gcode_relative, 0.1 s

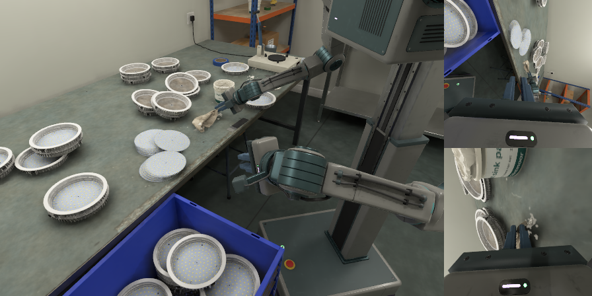R 409 -495 791, 63 -49 -60, -47 37 -80, 7. L 462 171 1003, 24 -83 -51, 10 -50 86, 12. Camera 607 657 1412, -15 -79 -59, -98 19 -1

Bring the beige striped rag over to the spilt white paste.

T1 G91 G1 X-5.7 Y-4.2 Z-1.7 A0.0 B0.0 C0.0 S7.4
